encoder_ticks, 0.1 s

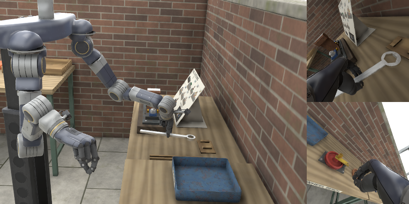R joints 68 15 -20 120 35 -81 -40, 423 -436 292, 34 -23 -91, 94 4 34, 0, tips 15 43 123, 24 51 125, 6 51 125, -10 41 60, -21 40 54. L joints 25 39 -53 61 -3 -104 114, 517 308 73, -1 0 -100, 15 -99 0, 15, tips 15 -30 124, 23 -60 126, 6 -60 125, -10 -42 56, -22 -41 51. Torso joints 681. Base. Camera 790 -1170 820, -22 91 -36, 97 26 5
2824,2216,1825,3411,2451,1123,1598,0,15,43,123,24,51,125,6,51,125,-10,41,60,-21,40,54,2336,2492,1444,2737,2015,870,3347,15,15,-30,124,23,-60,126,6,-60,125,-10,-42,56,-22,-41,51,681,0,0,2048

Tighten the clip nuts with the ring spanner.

2825,2215,1826,3411,2452,1122,1597,1,14,46,123,24,49,124,6,49,125,-10,41,60,-22,40,54,2286,2515,1488,2646,2034,867,3421,1,17,-49,117,22,-50,123,5,-50,121,-11,-43,56,-22,-41,51,681,0,0,2048
